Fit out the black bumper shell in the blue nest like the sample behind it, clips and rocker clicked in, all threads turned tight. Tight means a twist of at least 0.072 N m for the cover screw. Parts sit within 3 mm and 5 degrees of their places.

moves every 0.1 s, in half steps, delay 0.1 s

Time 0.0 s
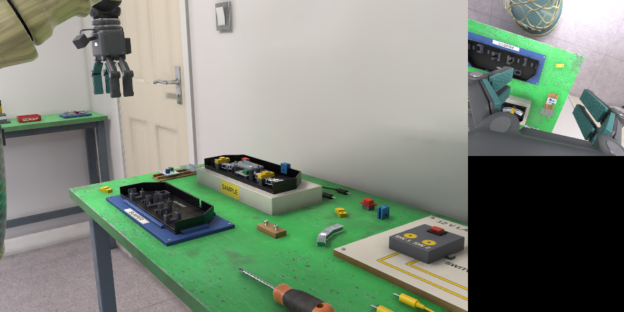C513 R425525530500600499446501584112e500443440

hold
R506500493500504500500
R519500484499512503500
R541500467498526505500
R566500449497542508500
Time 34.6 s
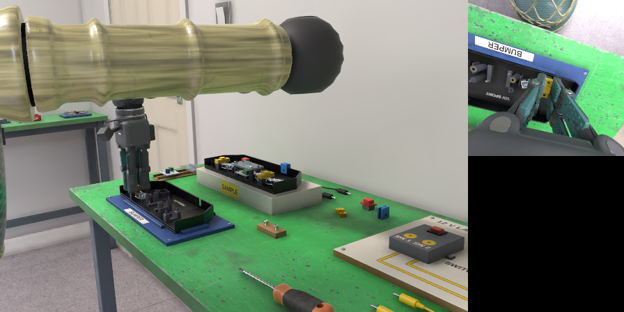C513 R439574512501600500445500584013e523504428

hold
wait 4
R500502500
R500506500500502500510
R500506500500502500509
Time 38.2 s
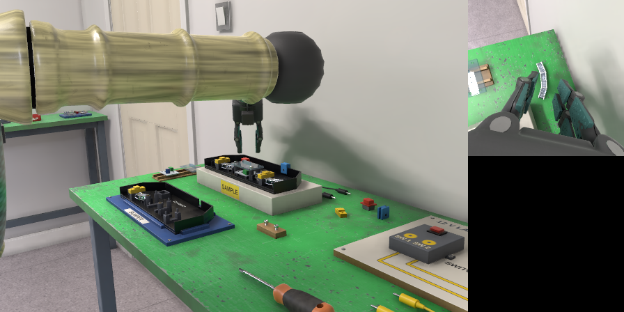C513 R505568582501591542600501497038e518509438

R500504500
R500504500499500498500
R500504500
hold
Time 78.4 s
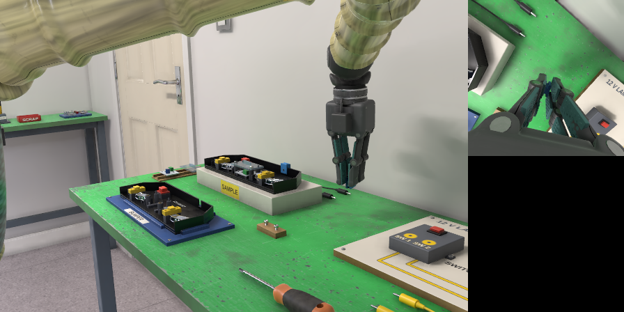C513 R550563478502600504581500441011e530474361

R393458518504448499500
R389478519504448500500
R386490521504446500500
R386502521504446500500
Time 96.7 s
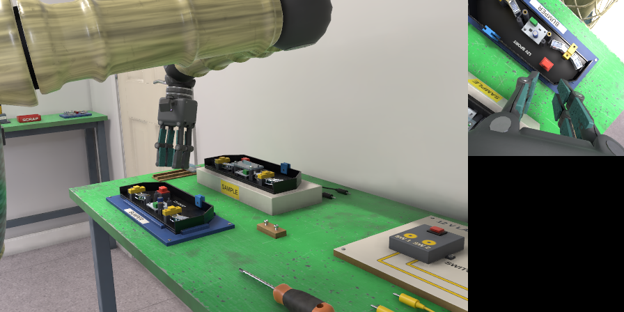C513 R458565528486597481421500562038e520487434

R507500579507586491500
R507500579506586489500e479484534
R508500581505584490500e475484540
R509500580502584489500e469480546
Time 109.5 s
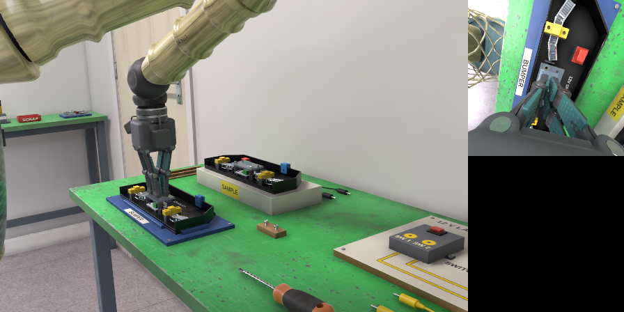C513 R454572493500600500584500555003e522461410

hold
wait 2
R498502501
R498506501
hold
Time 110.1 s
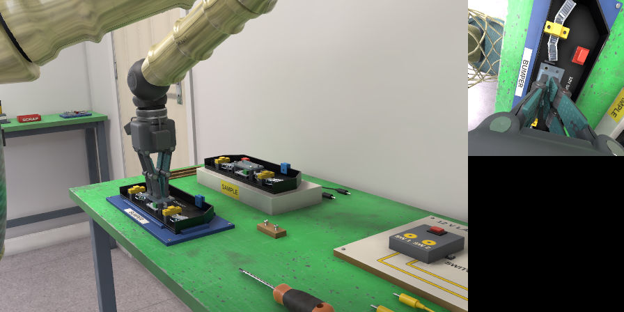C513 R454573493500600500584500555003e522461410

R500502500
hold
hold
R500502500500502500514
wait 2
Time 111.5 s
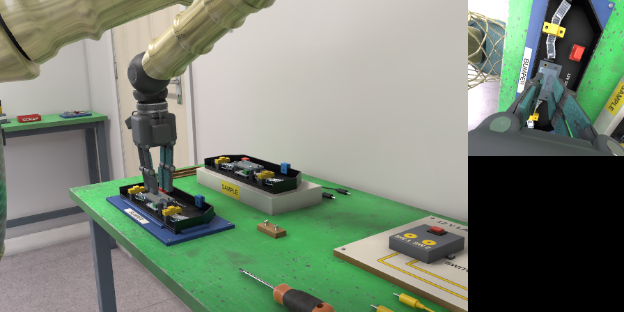C513 R455568492500600500586500552020e522460408

R555468466500548500509
R574482454500564500500
R585494448498574501515
R589498446498578501500e509502402
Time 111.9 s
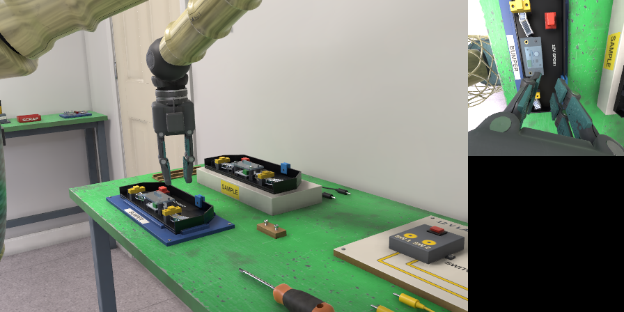C513 R468562484500600500599500514032e524455393

R589500446500578500500
R587502447500576500500
R585504448499574498500
R580510452499570498500
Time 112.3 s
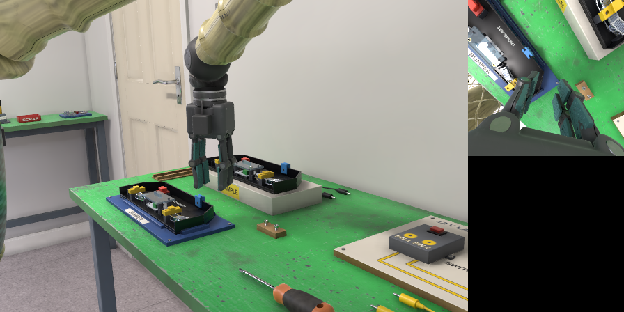C513 R487563473499600500591501458038e525456372

R575514456499564498500e498514434
R561520464500552500500
R547520471500540500500
R530516482497528499500
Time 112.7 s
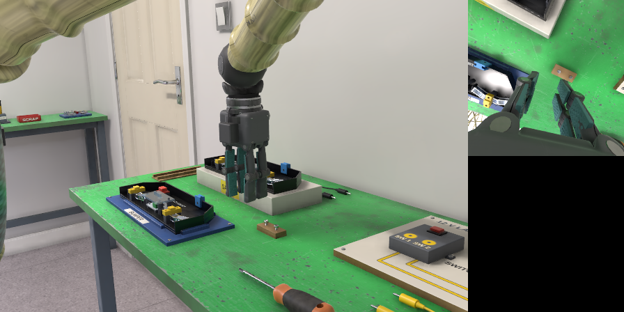C513 R502566464499600501564501423038e524459357

R516510492499516498500
R507508495499508498500
R503504497
R502502499
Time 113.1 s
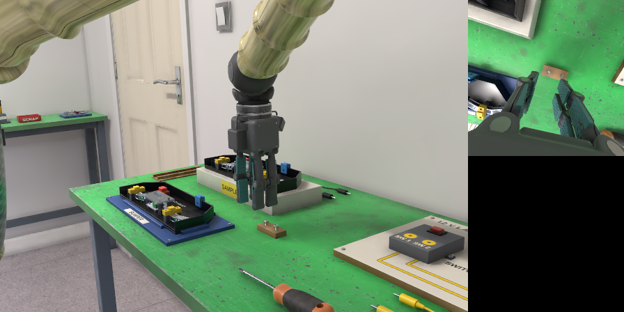C513 R505568462500600500554500416038e524460354

R501500502500500500500
R498502501
R498504501
hold
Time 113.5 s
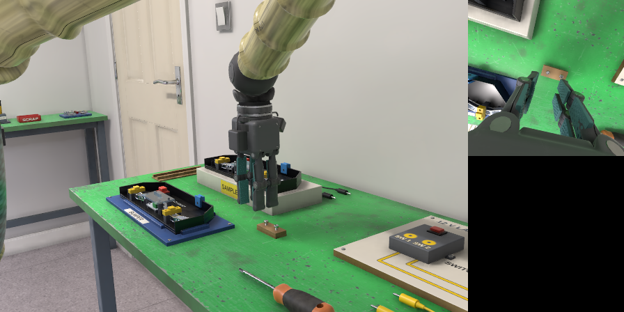C513 R505569462500600500554500416038e524460354

hold
hold
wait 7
R498510501500500500484
R496524501
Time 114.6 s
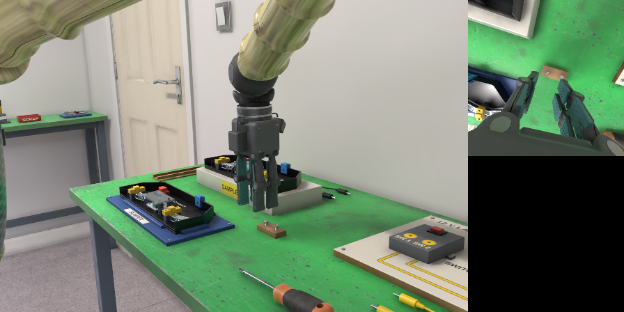C513 R505569462500600500554500416038e525460355

R496538501
R498542501
R499532498
R499518498
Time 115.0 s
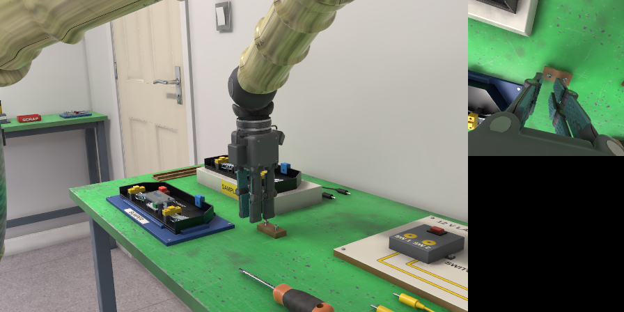C513 R505576462500600500554500416022e526463357

R500506500
hold
R498500501500500500478
hold
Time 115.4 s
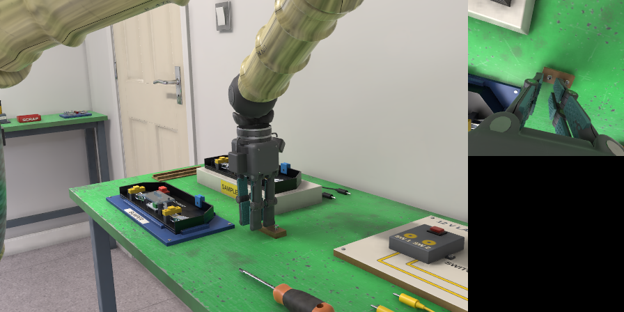C513 R505579462500600500554500416022e526464358

R500500500
hold
hold
hold
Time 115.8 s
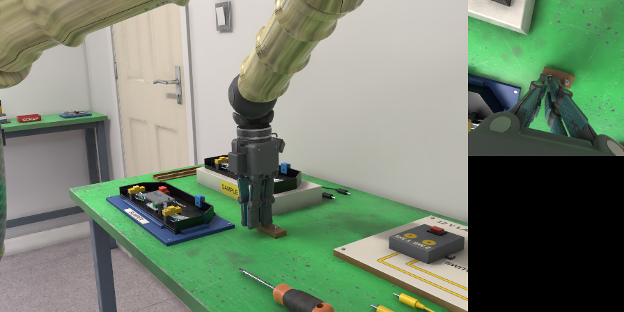C513 R505579462500600500554500416008e526464358

R498490501
R495478504
R486458508500496500500
R473442515500494500500
R456428524500490500500e490466513
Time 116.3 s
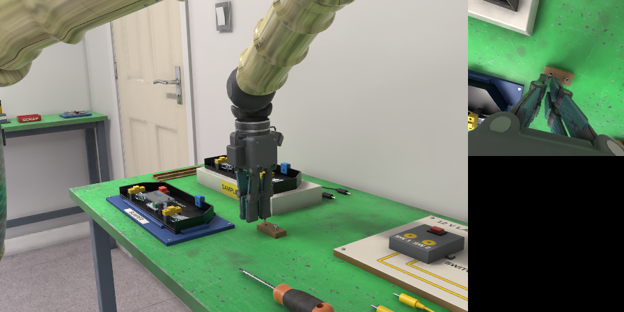C513 R504574462500600500555500417008e526462357

R442426533498486501500e490462530
R428440541498482501500e492462550
R415458546500478500500e492466568
R406478551500476500500e495474581
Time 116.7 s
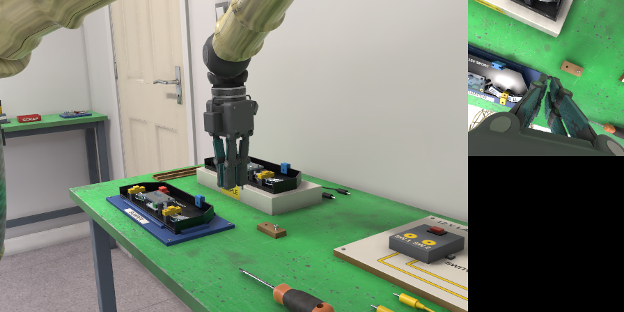C513 R492559469500600500563500423008e523453364

R401492553501476502500e494486597
R399500554501476502500
R401502555501474502500
R402502553501476502500
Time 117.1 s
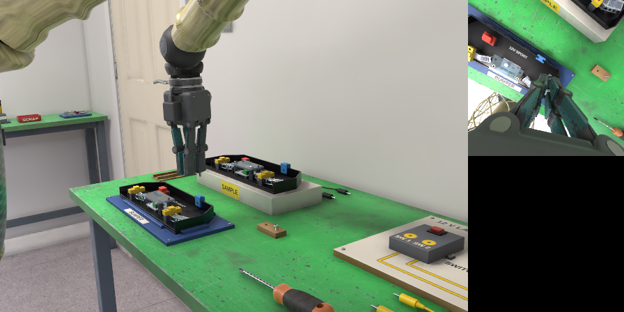C513 R471557480500600500576499435008e522448383

R408506551500478500500
R420516544500480500500
R435526536501484502500e489516577
R456534524501488502500e496526557
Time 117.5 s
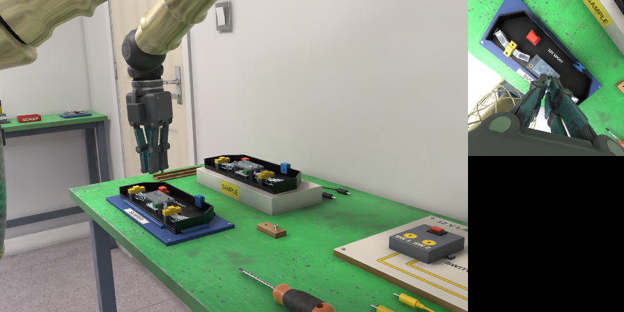C513 R452558490501600499586499449008e517446406

R473538515501492502500
R486532508
R493524505
R498514501
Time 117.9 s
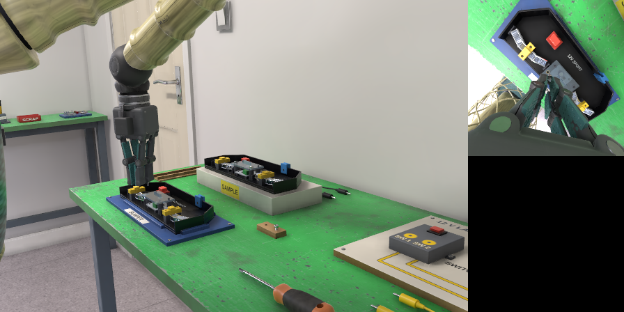C513 R445566494500600499589500455008e516451416

R500508500
R500504500
hold
R500502500
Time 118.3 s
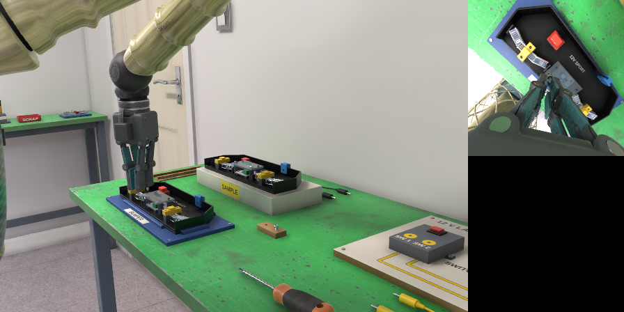C513 R444568494500600499589500455008e516452418

R500502500
R500502500
hold
hold
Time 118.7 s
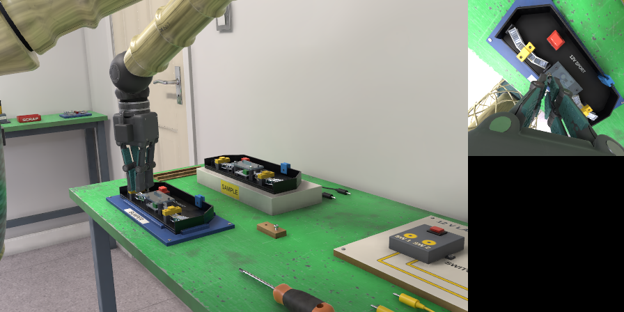C513 R445568494500600499589500455008e517453418

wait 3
R497504499
R497508497499498498500
R497508499
R500504500
R500504500
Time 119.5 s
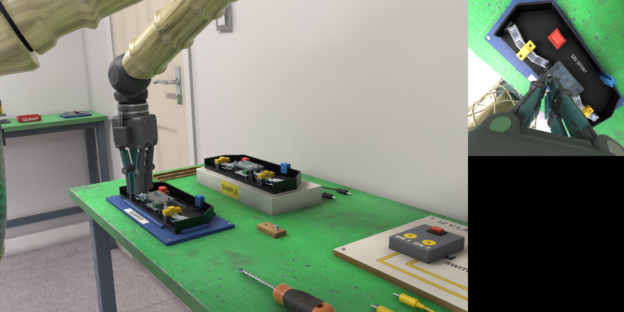C513 R444570494501600499590499455008e516453419

R500506500
R500508500
R500508500
R500508500
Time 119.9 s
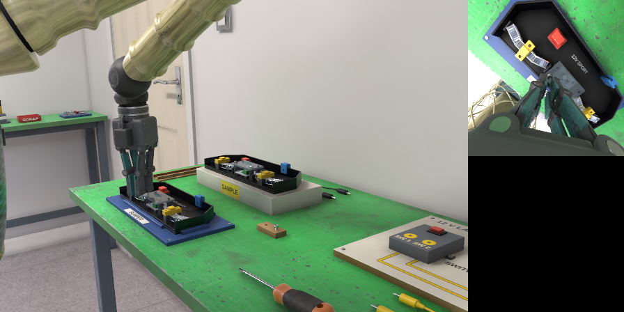C513 R444571494501600499590499455008e516453419

R500508500
hold
hold
R498504501500500500500
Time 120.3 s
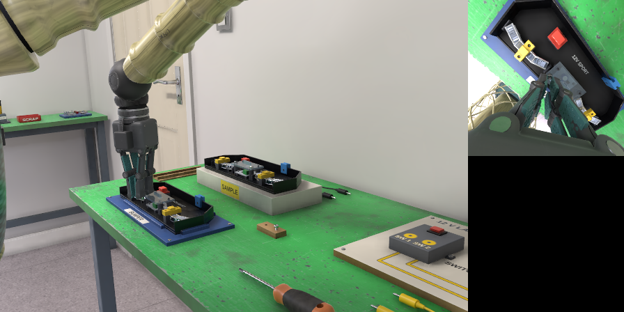C513 R444572494501600499589499455008e516454420

hold
hold
R493504505500538500500
R487504510500578500500
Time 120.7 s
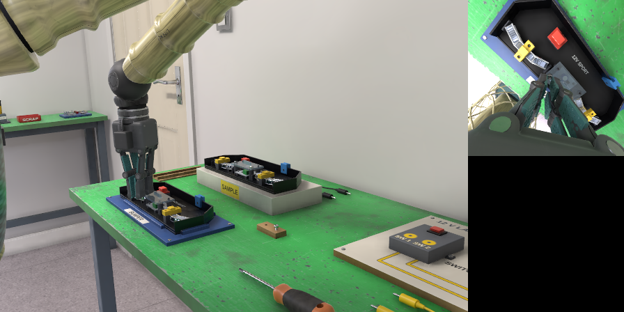C513 R444572494501600500589499455008e516454420

R486504514500594500500e488492524
R489504515501594502500e488492520
R492504518501594502500e486490520
R494504517501594502500
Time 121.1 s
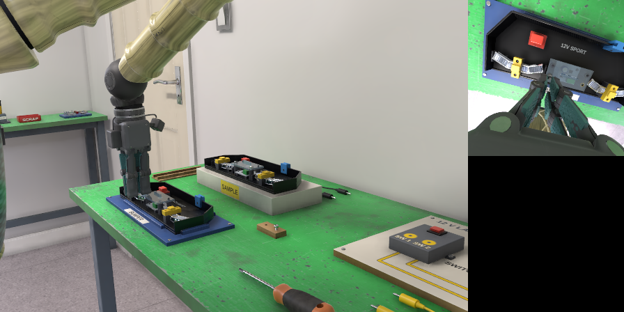C513 R442572496501600499546499411008e513451424

R498504518501596502500
R500504517500592500500
R503504514502580499500
R504504511502562499510
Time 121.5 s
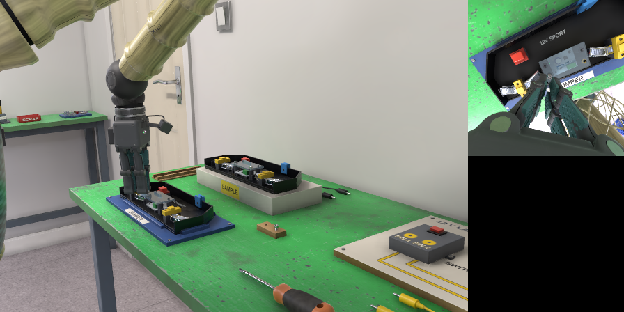C513 R441572500501600499479499402008e509447428

R502504506500536500505
Re504506500
hold
R500500500
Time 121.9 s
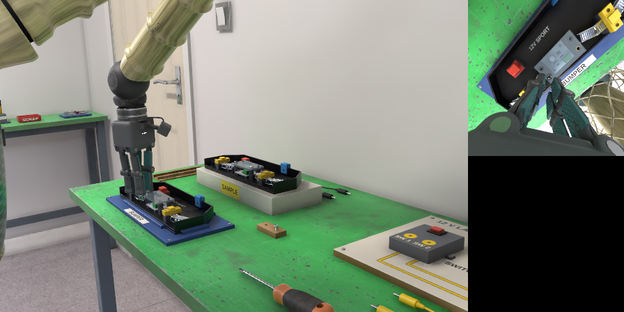C513 R442573502501600499451499413013e508446430

hold
hold
R497498493503460501500
R496498484503420501500
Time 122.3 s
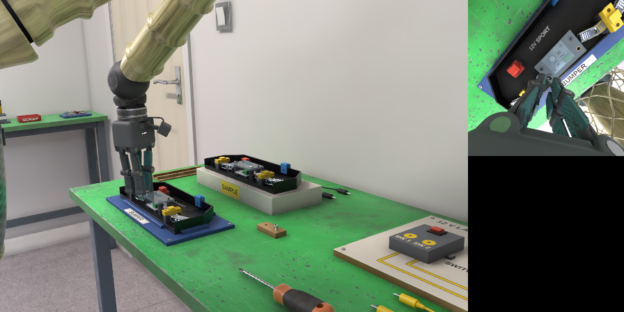C513 R442573502501600499451500413013e508446430

R499498481501404502500
R501500480500402500500
R502502482500402500500
R505500485500402500500
